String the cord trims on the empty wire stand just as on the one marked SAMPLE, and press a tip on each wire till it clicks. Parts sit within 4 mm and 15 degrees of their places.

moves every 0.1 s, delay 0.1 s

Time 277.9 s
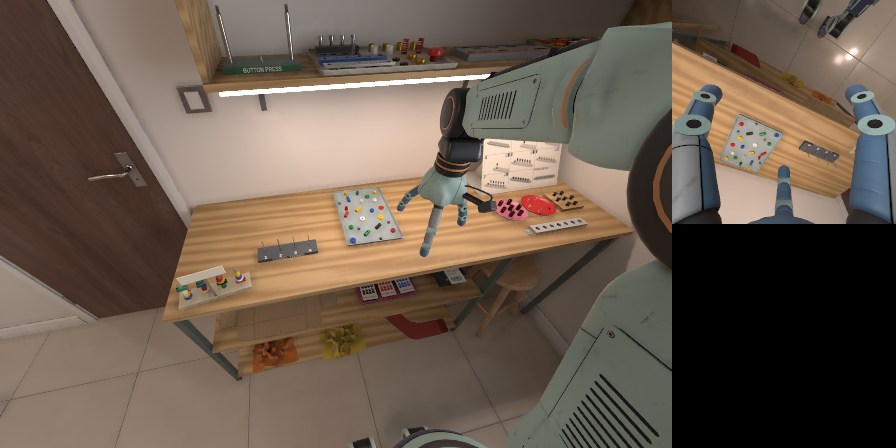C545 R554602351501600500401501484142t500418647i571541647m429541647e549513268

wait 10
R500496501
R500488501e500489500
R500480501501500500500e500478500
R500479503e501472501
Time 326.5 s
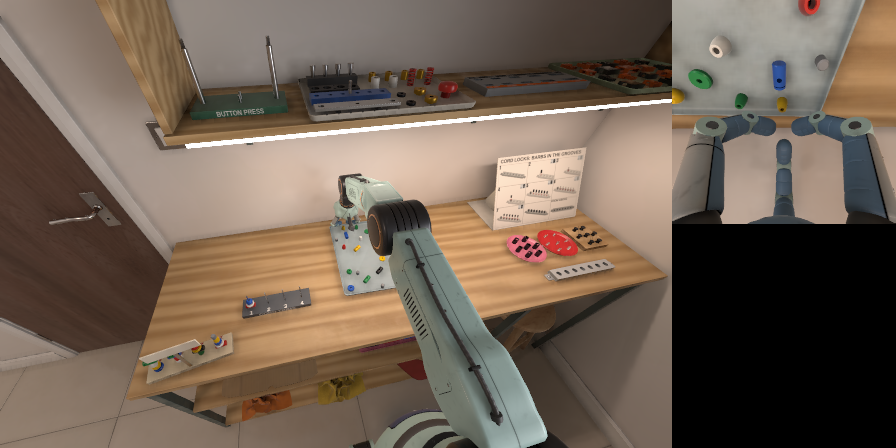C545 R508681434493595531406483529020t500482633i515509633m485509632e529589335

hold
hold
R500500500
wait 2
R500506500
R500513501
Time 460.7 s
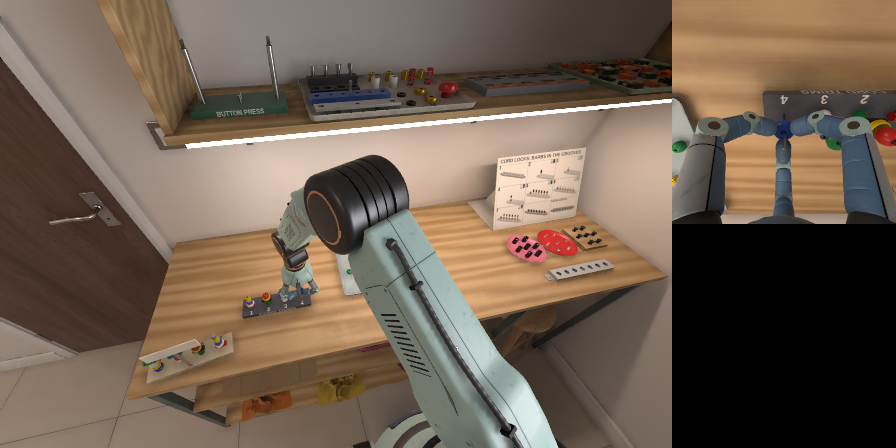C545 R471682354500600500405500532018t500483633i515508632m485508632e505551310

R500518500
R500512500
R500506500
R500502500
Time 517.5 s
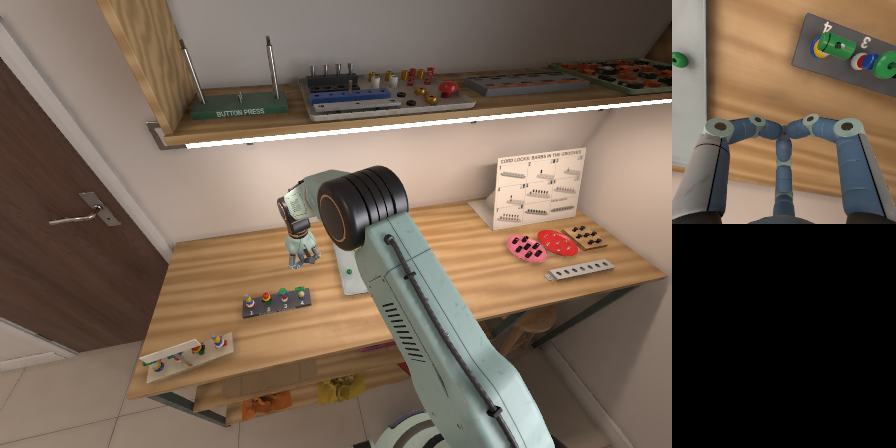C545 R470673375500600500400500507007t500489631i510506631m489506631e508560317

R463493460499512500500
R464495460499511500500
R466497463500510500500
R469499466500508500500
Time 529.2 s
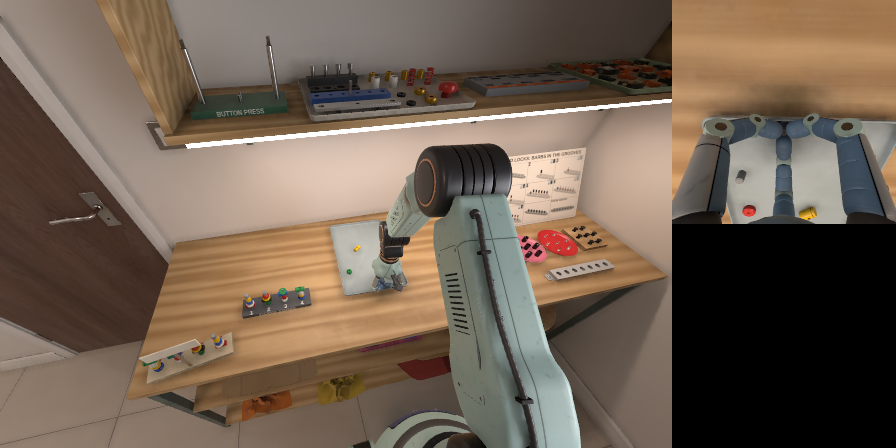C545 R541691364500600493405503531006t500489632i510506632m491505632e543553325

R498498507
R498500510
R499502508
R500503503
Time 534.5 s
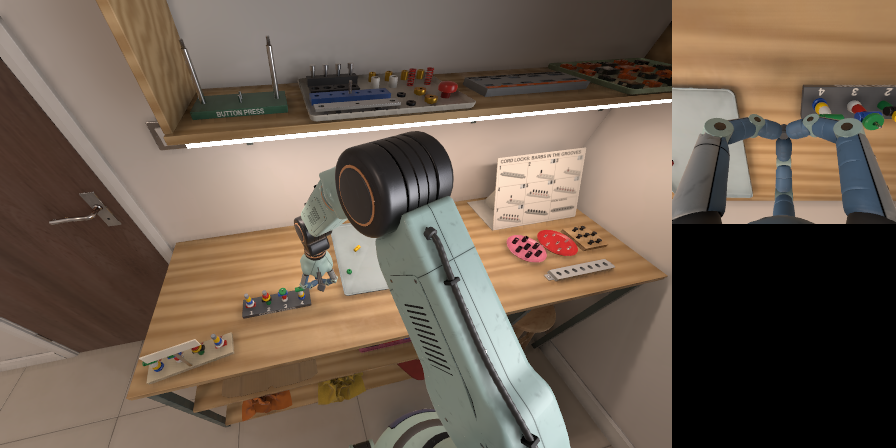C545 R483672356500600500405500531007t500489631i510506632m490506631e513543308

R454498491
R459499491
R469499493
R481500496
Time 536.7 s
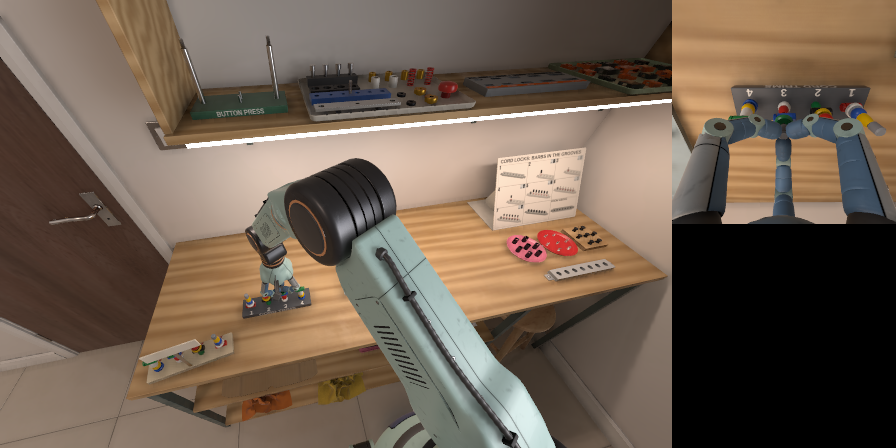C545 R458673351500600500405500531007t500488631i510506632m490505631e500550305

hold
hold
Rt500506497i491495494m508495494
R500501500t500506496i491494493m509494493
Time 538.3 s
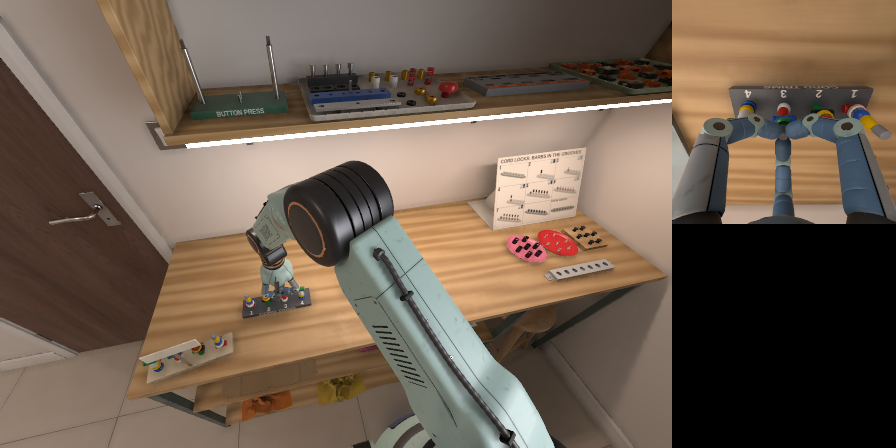C545 R458675351500600500405500531007t500488631i510505631m490505631e500551305

hold
hold
R501499500
hold
R501499500
hold
hold
R500499500
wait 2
Rt500503498i495497497m505497497
Rt500500499i499500500m501500500
Rt500498500i502501500m498501500
Rt500497500i503502500m497502500
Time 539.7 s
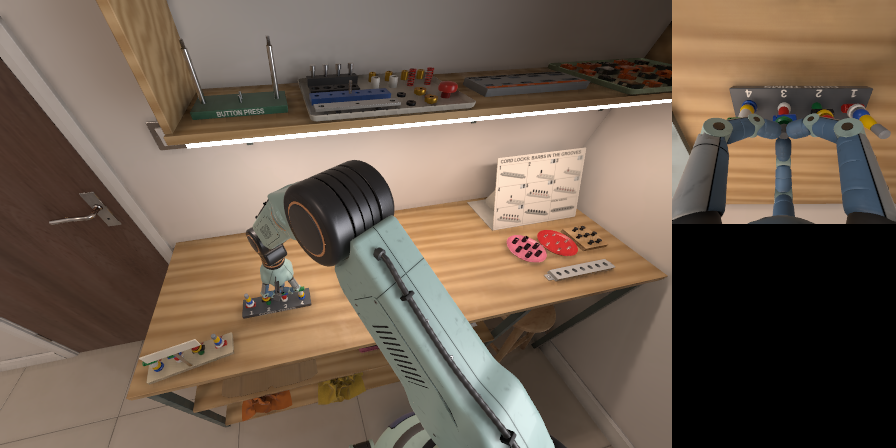C545 R458674351500600500405500531009t500487631i511506632m489506632e500551305

hold
hold
Rt500499500i501501500m499501500
Rt500499501i501501500m499501501
Rt500498501m499501501
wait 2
R501493500
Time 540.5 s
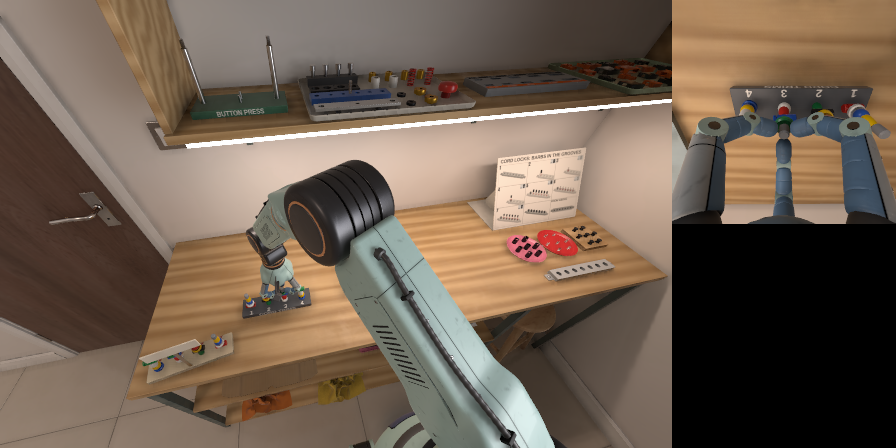C545 R458674351500600500405500531017t500483632i514508632m486508632e500551305

R504487501i501500500
R515484506500501500500
R529487511500502500500
R540494516500503500500
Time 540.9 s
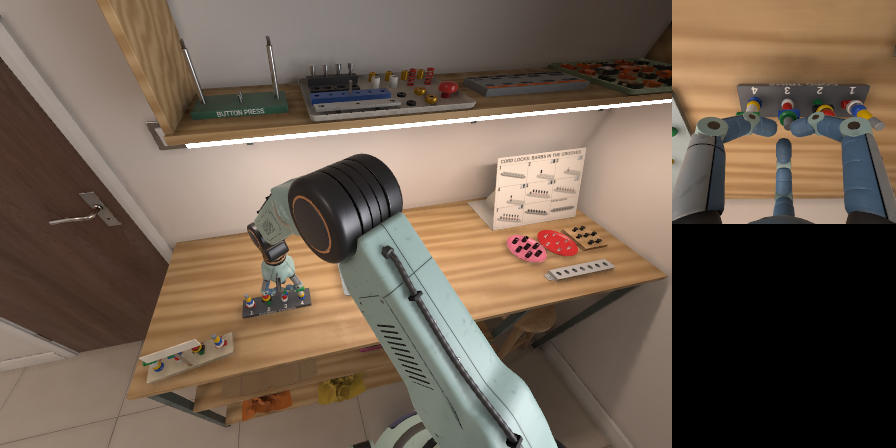C545 R461670352500600500405500532018t500483632i515508632m486508632e503548305

R546503518500505500500
R549507520500507499500
R549507520500508499500
R548507519500508500500
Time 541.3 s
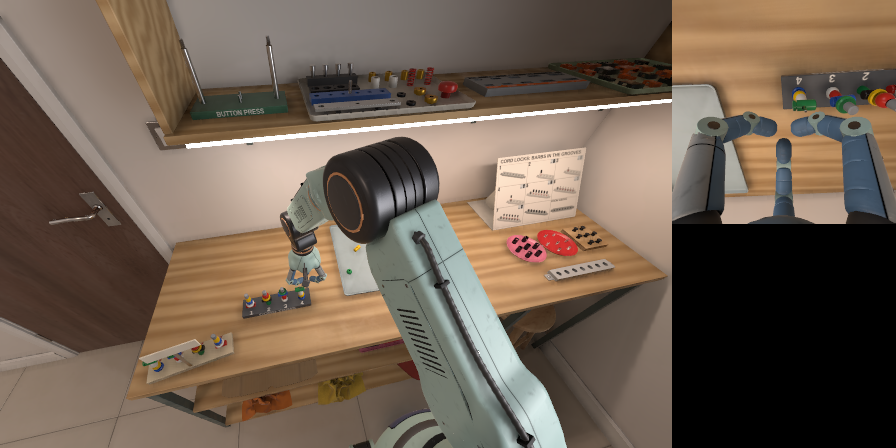C545 R480670360500600500408500538018t500483632i515509632m486508632e512545309

R549507519500508500500
R549507518500509499500
R548507518500509499500
R548507519500509499500
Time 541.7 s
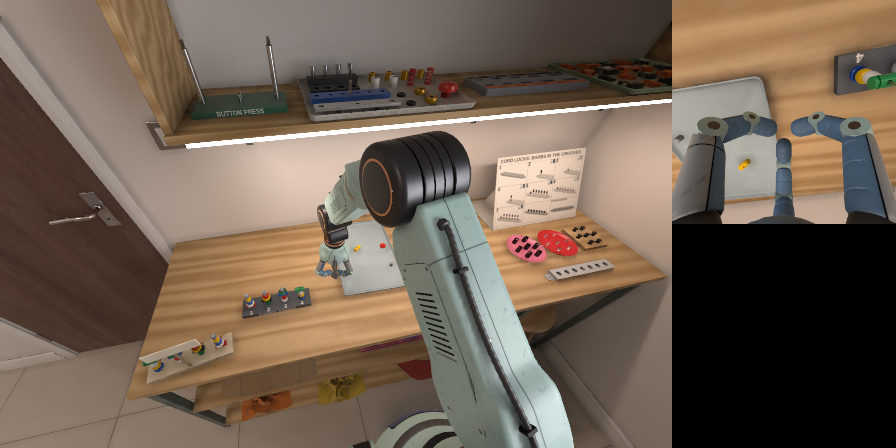C545 R501673368500600500413500550018t500483632i515509632m486508632e523545314

R549507520500510499500
R549507520500510500500
R548507519501509500500
R548507519501508499500
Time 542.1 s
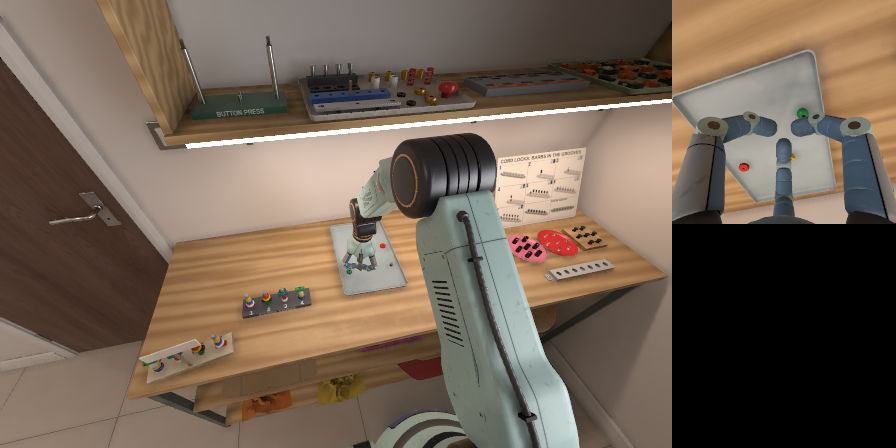C545 R522676376499600499421500562018t500483632i515509632m486508632e534548320

R549507519500507499500
R546507518500506499500
R540506516501505500500
R530505511
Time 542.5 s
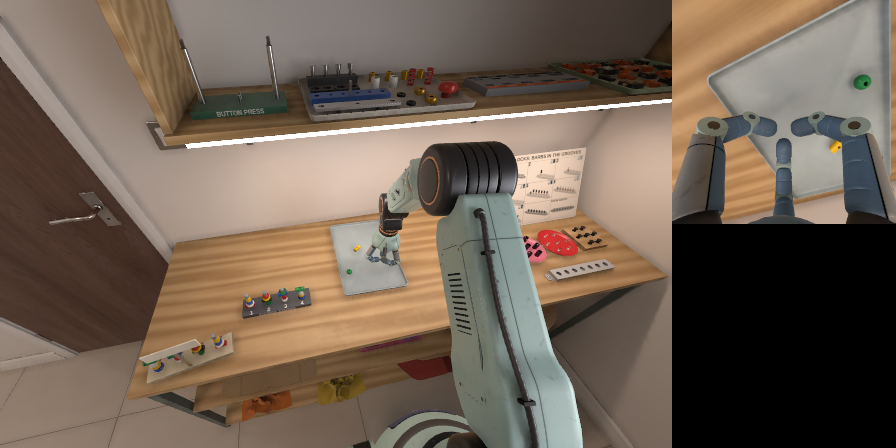C545 R543679384500600499428500570018t500483632i515509632m486508632e545553324

R518502507500502499500
R508501503500501499500
hold
R500500500
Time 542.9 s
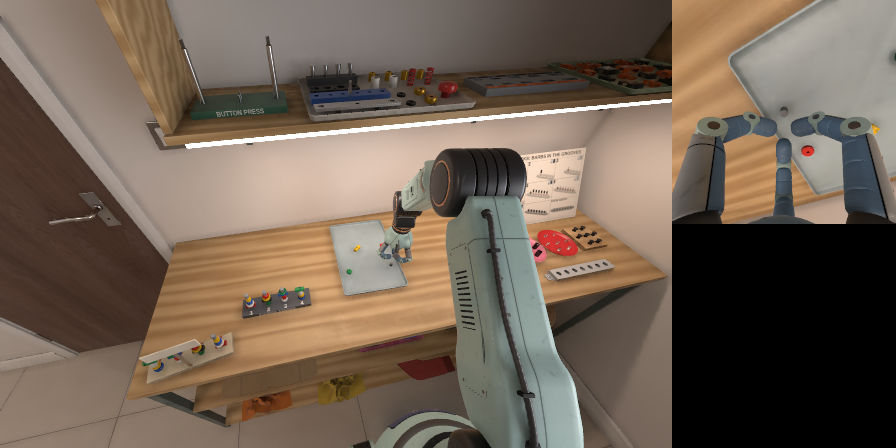C545 R552680387500600499431501572018t500483632i515509632m486508632e550556326

hold
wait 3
R500504500
R500509500
R500515500
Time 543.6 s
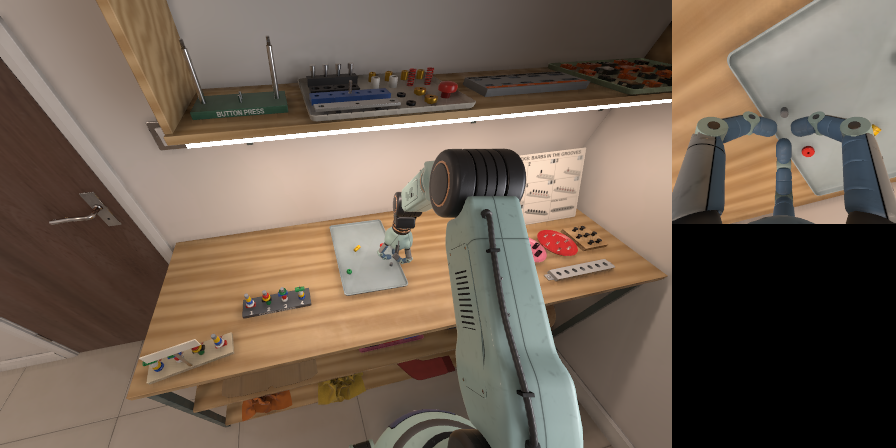C545 R552681387500600500431500572018t500483632i515509632m486508632e550556326

R500519500
R500519500
R500516500
R500513500
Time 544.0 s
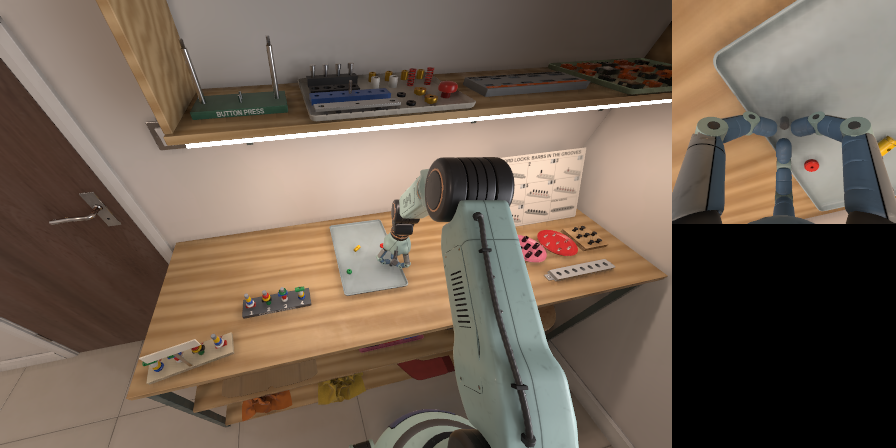C545 R552689387500600499431501572018t500483632i515509632m486508632e550561329

R500510500
R500506500
hold
hold
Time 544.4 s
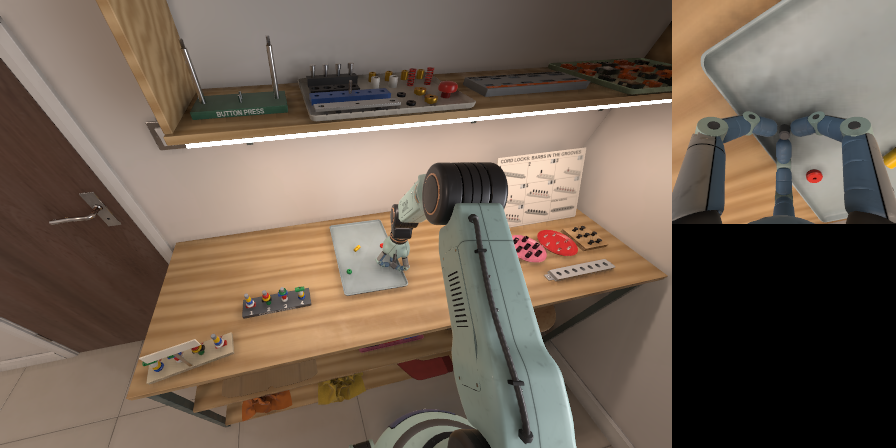C545 R552692387500600500431500572018t500483632i515509632m486508632e550564330

Rt500505500i496498500m504498500
hold
Rm504498500
Rt500504500i496498500m504498500
Rt500500499i499499499m502499499
Rt500503498i495497496m505497496
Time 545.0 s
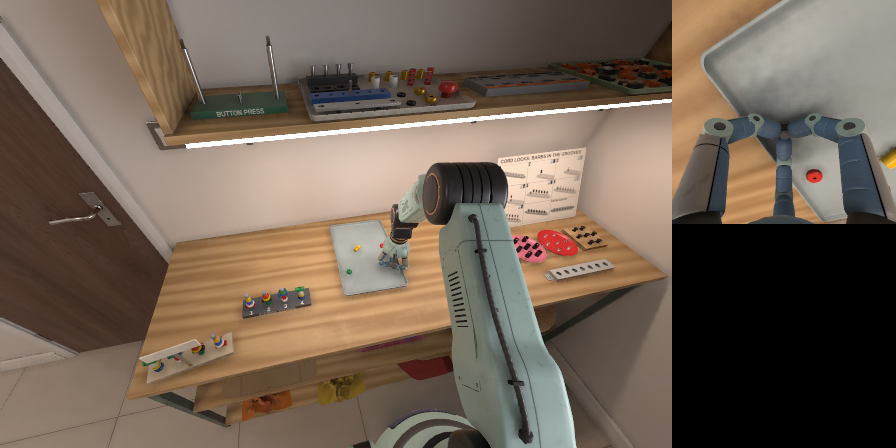C545 R552692387500600500431500572009t500488632i512507633m489506633e550564330

Rt500505496i492495493m508495493
Rt500506496i491495494m509495493
hold
hold
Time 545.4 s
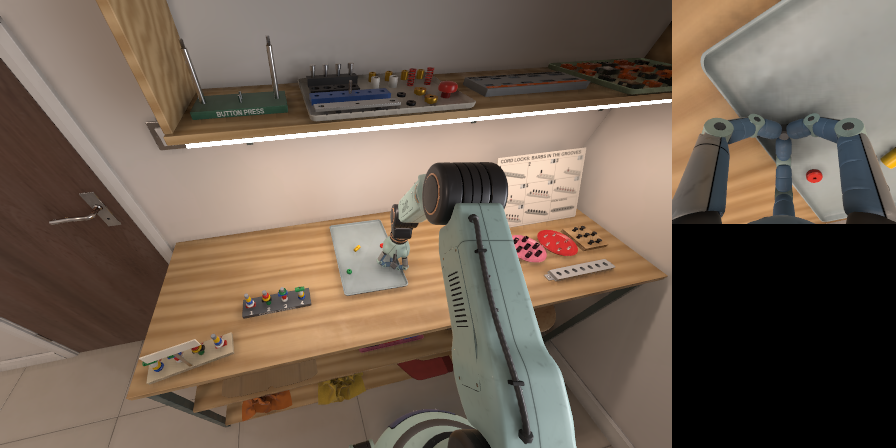C545 R552692387500600500431500572007t500488632i511506631m490505632e550564330

R500493500
R498486499
R489478495
R477474490500499500500
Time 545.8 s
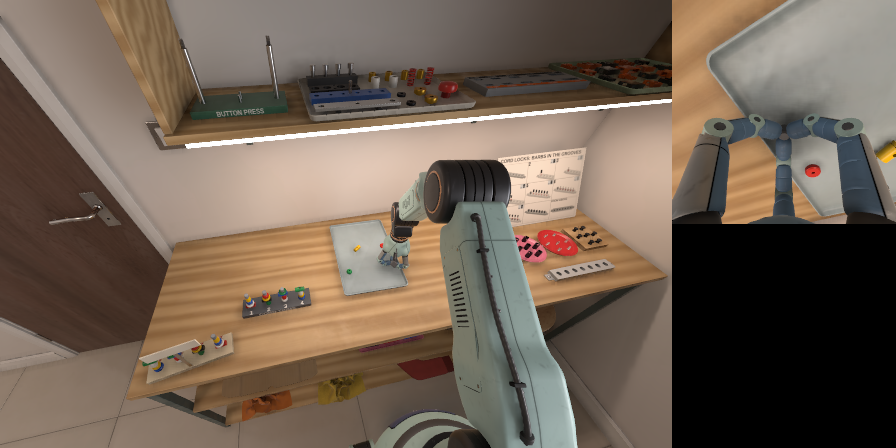C545 R552690387500600500431500572007t500488631i510506631m490505631e550562329

R465478485500496500500
R456487481500494500500
R452492480499493500500
R451492480499492500500
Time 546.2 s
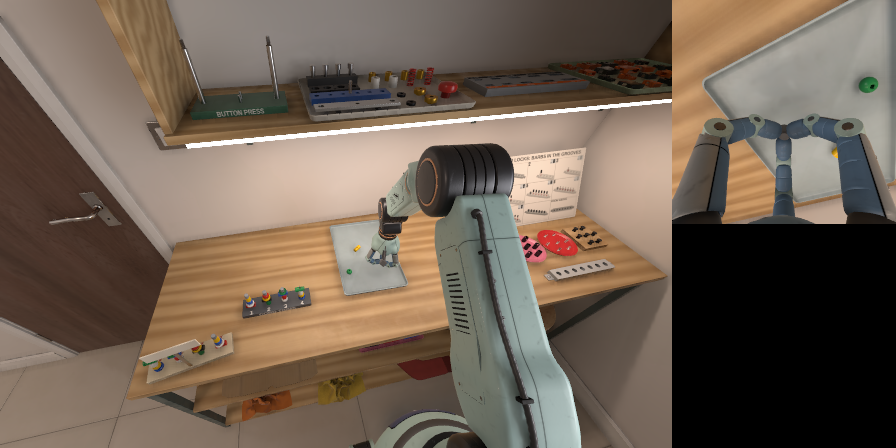C545 R538681381500600500427500569007t500488631i510506631m490505631e542553324

R452492480500490500500
R452491480500489501500
R452492480499489501500
R451492480499489500500
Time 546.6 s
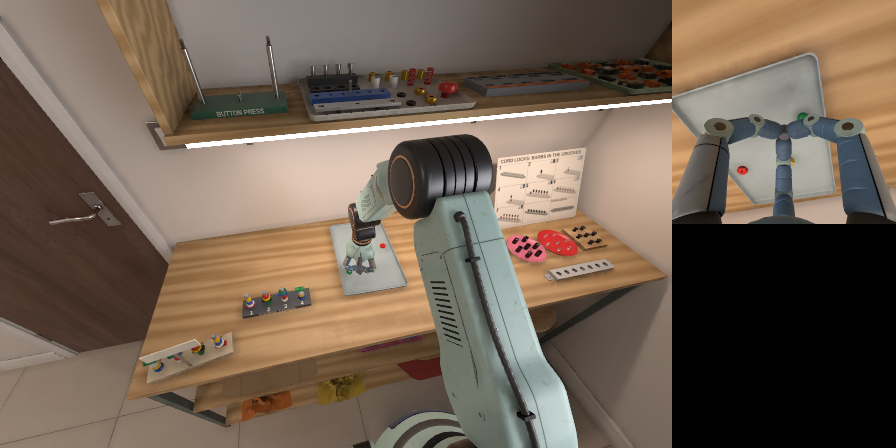C545 R517677373500600500418500558007t500488631i510506631m490505631e531548319

R451492480500489500500
R451491479500490501500
R453492479499491501500
R452493479499491500500
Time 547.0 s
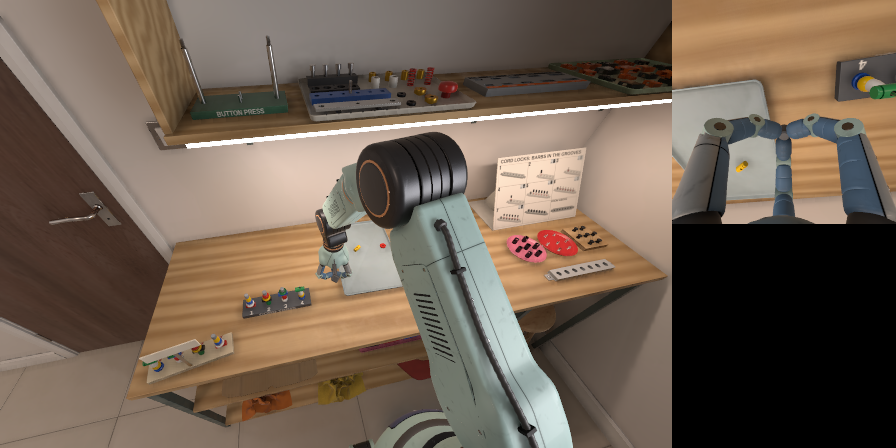C545 R498674365501600501411500546007t500488631i510506631m490505631e520545313

R454494481500492500500
R458495483500494501500
R470497488500496501500
R482499493
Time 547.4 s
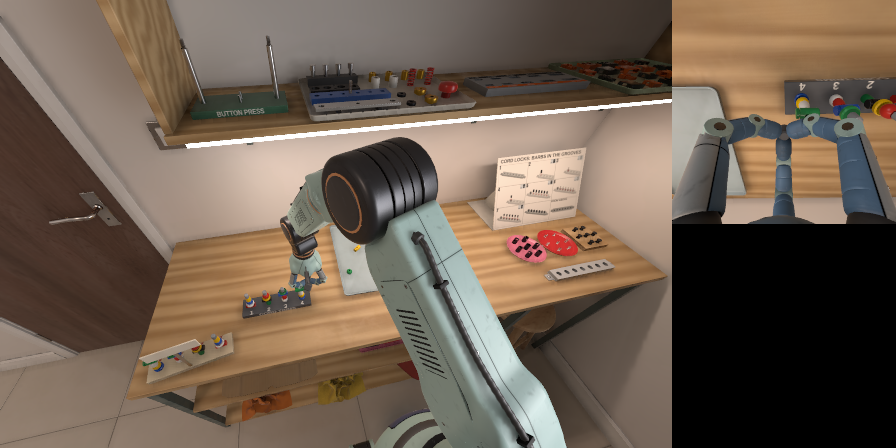C545 R476671356501600500406500534007t500488631i510506631m490505631e510545307

R492499497
R498500499
hold
hold
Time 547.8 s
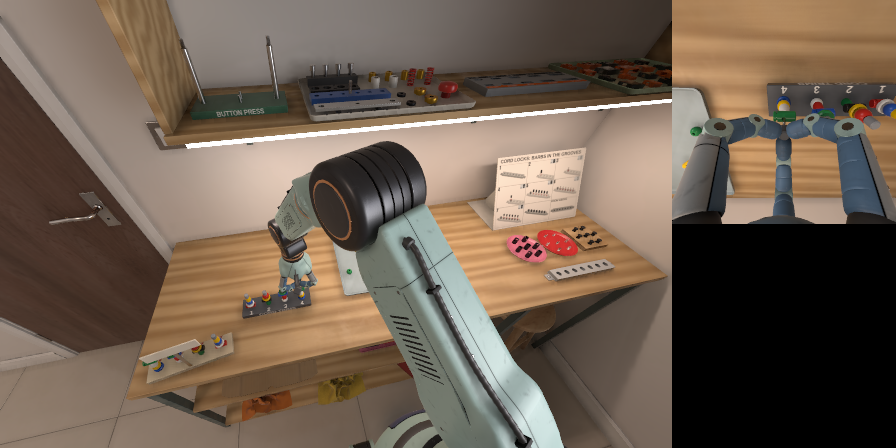C545 R471671354500600500405500532007t500488631i510506631m490505631e507545306

hold
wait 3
R500502500
R500504499
R500505499i493494494m508496495
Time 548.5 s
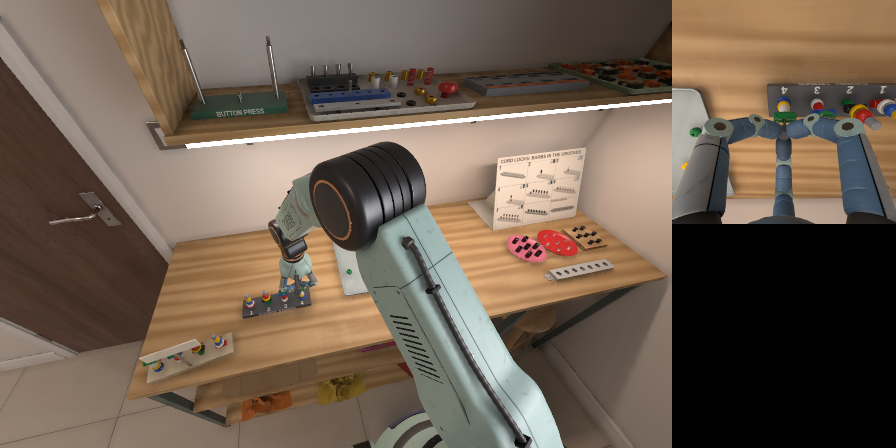C545 R471671354500600500405500532007t500488631i510506631m490505631e507545306

R500504500
R500504500
R500504500
R500504500
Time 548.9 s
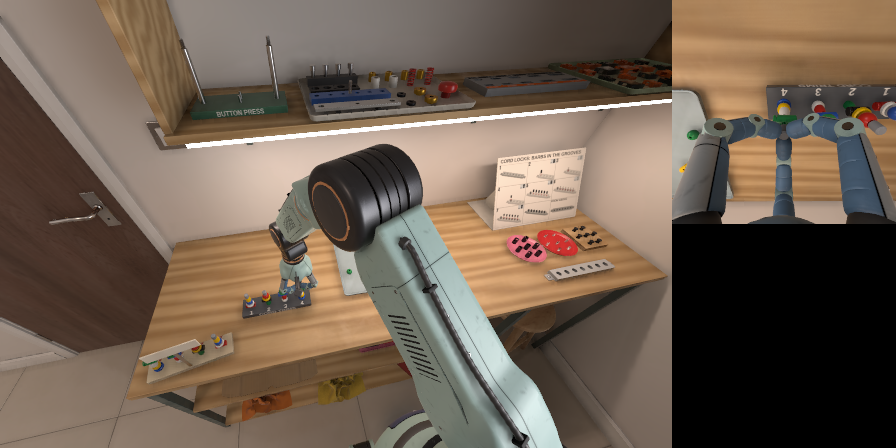C545 R471673354500600500405500532007t500488631i511506631m491505632e507546307

R500503500
hold
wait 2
R500501500t500507496i491494494m509495494
R500502500t500507495i491494493m509495493
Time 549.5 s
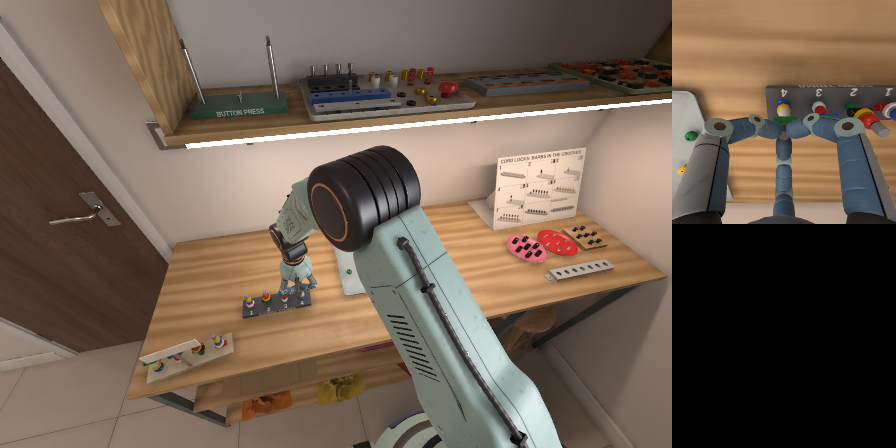C545 R471674354500600500405500532007t500488631i511505631m491505632e507547307

R500503500
R500503500
R500503500
R500504499
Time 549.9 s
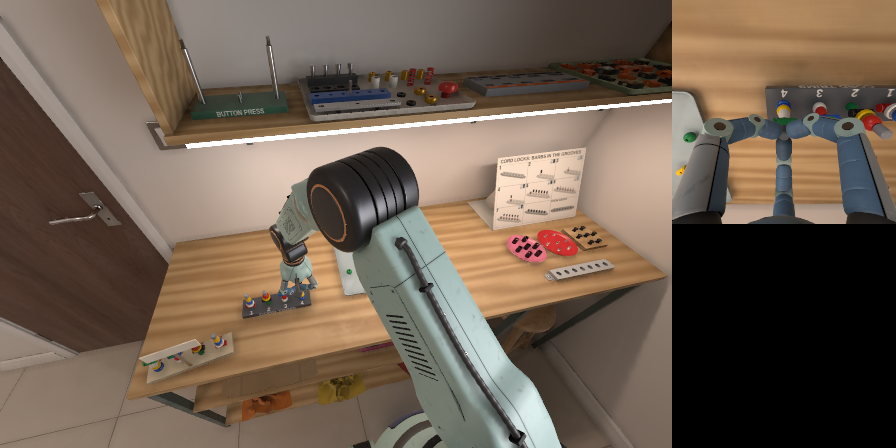C545 R471675354500600500405500532007t500488631i511506631m491505631e506548308

R500505499
R500506500
R500507500
R500500500
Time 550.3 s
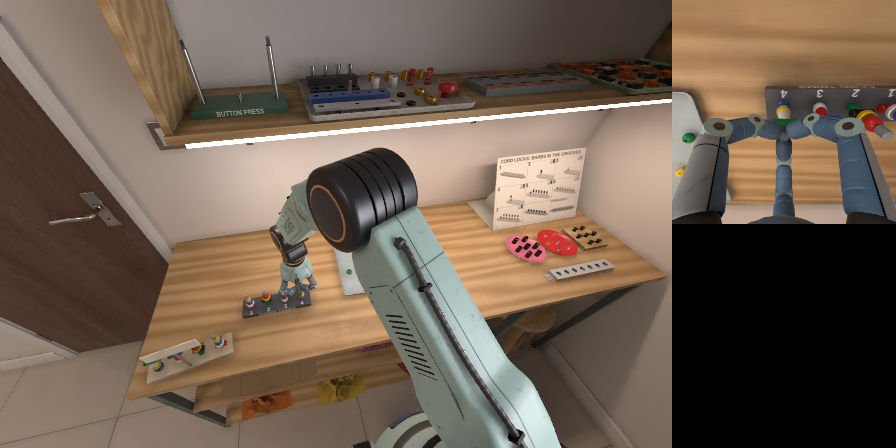C545 R471675354500600500405500532007t500488630i511506631m490505631e506548308

hold
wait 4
R500499499
R500498499
hold
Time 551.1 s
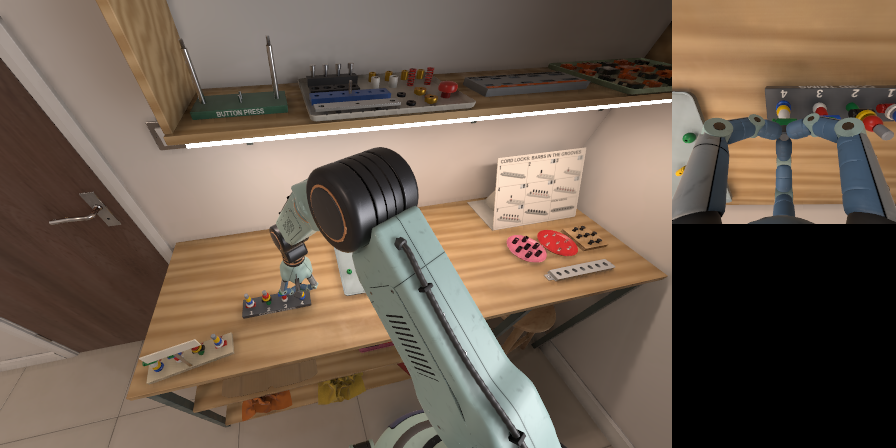C545 R471675354500600500405500532007t500489631i511506631m490505631e506548307

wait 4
Rt500503498i495497497m505497497
Rt500500499i499500500m501500500
Rt500498500i502501500m498501500
Rt500496500i504502500m497502500
Rt500490501i510505500m490506500
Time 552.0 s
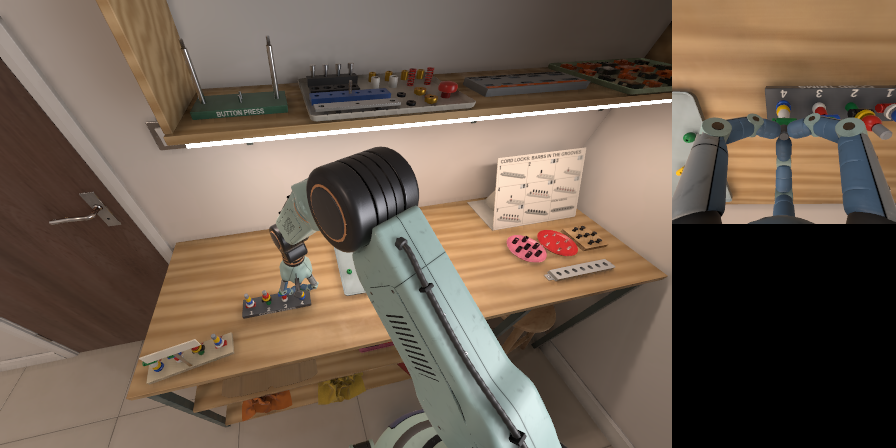C545 R471675354500600500405500532011t500487631i512507632m489506632e506547307

Rt500486501i512507501m486508500
Rm489506500
Rt500494501m495503501
Rm499501500
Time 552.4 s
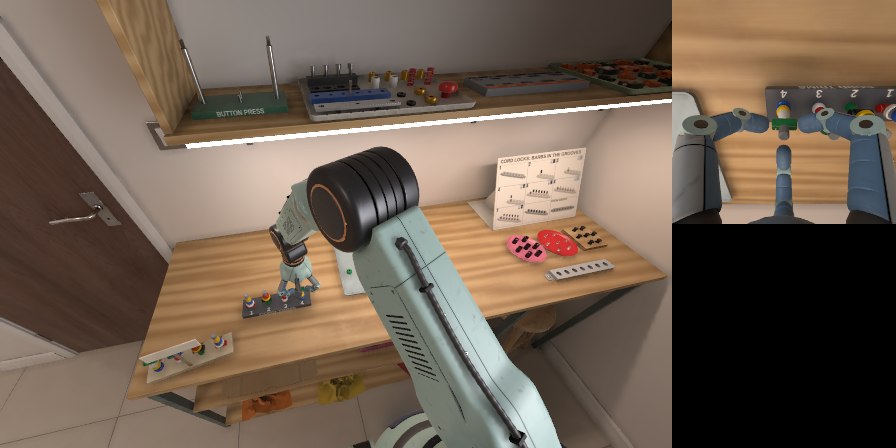C545 R471675354500600500405500532038t500473632i523513632m476513632e506547307

hold
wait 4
R500497500
R500491500
R498481500
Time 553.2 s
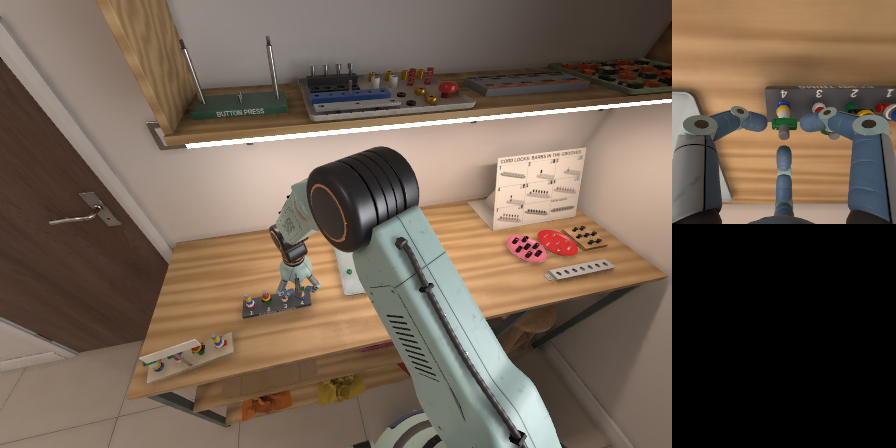C545 R471674354500600500405500532040t500472633i524514633m476514632e507547307

R493469498
R486463497499499500500
R480463495
R480471495
